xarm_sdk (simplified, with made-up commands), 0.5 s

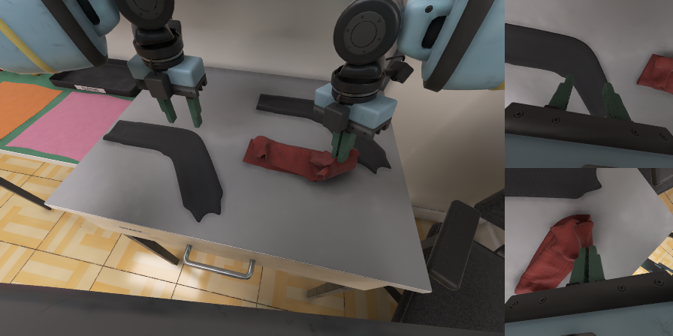R 496 -141 194, -16 -14 -98, -74 -64 22, 3. L 548 174 213, -1 1 -100, -16 -99 0, 47. Base. Head 5 55. Camera 230 6 505, 57 5 -82, 8 -100 0
right.set_servo_cartesian([495.9, -141.2, 193.5, 167.5, -0.2, -49.2])
right.set_gripper_position(25)
left.set_servo_cartesian([548.3, 174.0, 212.7, -179.8, 0.5, -9.0])
left.set_gripper_position(365)
base.move(0.0, 0.0, 0.0)
head.move(4.9, 54.9)

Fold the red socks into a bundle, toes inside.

right.set_servo_cartesian([512.6, -117.4, 197.9, 161.7, -0.5, -36.2])
right.set_gripper_position(0)
left.set_servo_cartesian([552.9, 201.8, 213.0, -179.8, 0.5, -9.1])
head.move(4.7, 54.9)
